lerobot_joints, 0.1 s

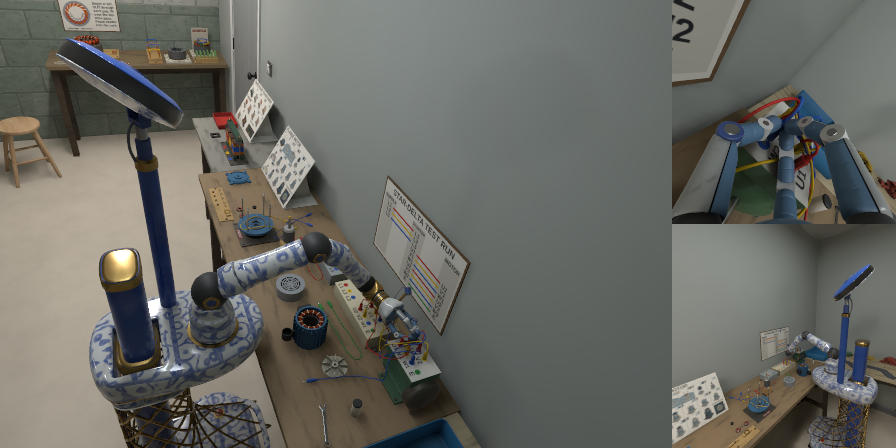R joints 7 62 10 82 74 -80 41, 666 -244 186, 28 -95 -13, -93 -30 19, 4, tips 0 -12 145, 6 7 143, -5 7 143. Torso joints 585. Base. Camera -59 -966 1302, 37 71 -59, 92 -39 11
{"j1.pos": 7.2, "j2.pos": 61.7, "j3.pos": 10.2, "j4.pos": 82.1, "j5.pos": 74.1, "j6.pos": -79.8, "j7.pos": 41.2, "grip.pos": 3, "thumb_x.pos": 0.0, "thumb_y.pos": -12.3, "thumb_z.pos": 145.3, "index_x.pos": 5.9, "index_y.pos": 6.5, "index_z.pos": 143.4, "middle_x.pos": -4.9, "middle_y.pos": 6.6, "middle_z.pos": 143.4, "t1.pos": 585.5, "forward.pos": 0.0, "left.pos": 0.0, "turn_left.pos": 0.0}

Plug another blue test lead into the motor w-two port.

{"j1.pos": 7.5, "j2.pos": 61.5, "j3.pos": 10.6, "j4.pos": 82.2, "j5.pos": 74.7, "j6.pos": -79.2, "j7.pos": 40.7, "grip.pos": 13, "thumb_x.pos": 0.0, "thumb_y.pos": 11.1, "thumb_z.pos": 129.8, "index_x.pos": -18.6, "index_y.pos": -10.5, "index_z.pos": 121.4, "middle_x.pos": 18.5, "middle_y.pos": -10.9, "middle_z.pos": 121.4, "t1.pos": 585.3, "forward.pos": 0.0, "left.pos": -0.1, "turn_left.pos": 0.0}
